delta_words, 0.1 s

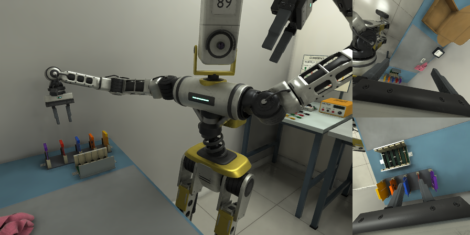R -506 340 902, 13 98 -13, -82 3 -58, 38. L 215 13 494, -38 92 -7, -51 -27 -82, 110. Base. Camera 561, 0 33 94, 100 -1 0

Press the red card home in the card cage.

R left 31 down 38 away 19 tipaway 4 tipleft 4 L right 0 B500500500
